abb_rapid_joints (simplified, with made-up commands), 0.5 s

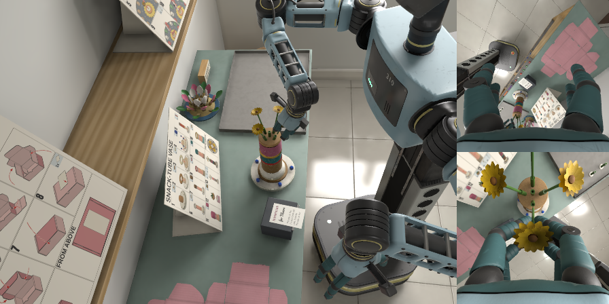R joints 93 30 -104 126 -103 94 63, 355 -102 345, 17 -24 -96, -83 -56 0, 2, tips 19 -9 131, 19 10 131, -19 9 130, -19 -14 130. L joints 110 88 -82 109 -80 116 39, 369 430 544, 0 0 -100, 96 28 0, 112, tips 19 66 131, 19 -66 131, -19 -66 131, -19 66 131. Torso joints 905. Base. Camera 554 652 1362, 0 -58 -81, -97 20 -14
T_ROB_R: MoveAbsJ [93.1,29.9,-104.1,126.1,-103.4,93.5,63.3], v10, fine, tool0;
T_ROB_R: g_MoveTo 2.0;
T_ROB_R: Set_thumb [18.5,-8.7,130.7];
T_ROB_R: Set_index [18.6,9.5,130.5];
T_ROB_R: Set_middle [-18.6,9.0,130.1];
T_ROB_R: Set_ring [-18.6,-14.3,130.1];
T_ROB_L: MoveAbsJ [109.6,87.9,-82.3,108.6,-80.0,115.5,39.0], v10, fine, tool0;
T_ROB_L: g_MoveTo 111.7;
T_ROB_L: Set_thumb [18.6,66.1,131.0];
T_ROB_L: Set_index [18.6,-66.1,131.0];
T_ROB_L: Set_middle [-18.6,-66.1,131.0];
T_ROB_L: Set_ring [-18.6,66.1,131.0];
Set_torso [905.4];
Set_base [0.0,0.0,0.0];

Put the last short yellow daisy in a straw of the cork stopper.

T_ROB_R: MoveAbsJ [91.8,33.4,-105.0,126.2,-105.2,90.3,60.4], v30, fine, tool0;
T_ROB_R: g_MoveTo 0.0;
T_ROB_R: Set_thumb [18.5,-7.4,130.6];
T_ROB_R: Set_index [18.6,6.3,129.1];
T_ROB_R: Set_middle [-18.6,9.5,129.8];
T_ROB_R: Set_ring [-18.6,-14.8,129.6];
Set_base [0.0,0.2,0.0];
